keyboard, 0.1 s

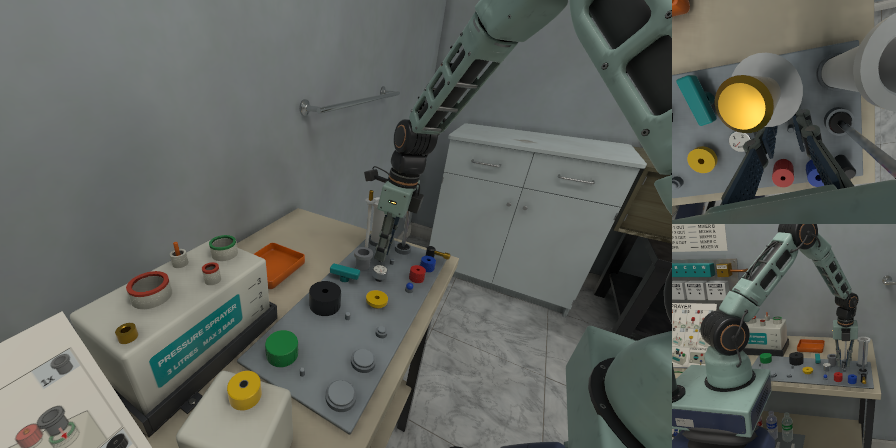R 130 427 670, -12 99 6, 44 -1 90, 23. Base. Camera 1232, 2 47 88, 100 -3 0

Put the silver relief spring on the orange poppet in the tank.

> x13
